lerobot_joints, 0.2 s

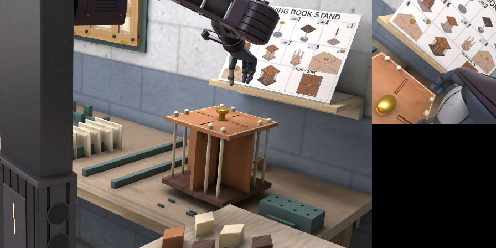R joints 58 52 -79 119 31 -71 69, 479 -146 379, 0 0 -100, 100 6 0, 51, tips 12 8 104, 20 71 105, 5 71 105, -8 34 56, -18 33 50. Torso joints 923. Base. Camera -729 -1256 696, 65 71 -27, 75 -66 6
{"j1.pos": 57.6, "j2.pos": 52.1, "j3.pos": -78.9, "j4.pos": 119.1, "j5.pos": 31.1, "j6.pos": -71.0, "j7.pos": 69.3, "grip.pos": 63, "thumb_x.pos": 12.4, "thumb_y.pos": 7.8, "thumb_z.pos": 104.1, "index_x.pos": 20.4, "index_y.pos": 71.2, "index_z.pos": 105.4, "middle_x.pos": 5.1, "middle_y.pos": 71.3, "middle_z.pos": 104.9, "ring_x.pos": -8.2, "ring_y.pos": 33.5, "ring_z.pos": 55.7, "little_x.pos": -17.7, "little_y.pos": 32.7, "little_z.pos": 49.9, "t1.pos": 922.6, "forward.pos": 0.0, "left.pos": 0.0, "turn_left.pos": 0.0}

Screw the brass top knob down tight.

{"done": true}
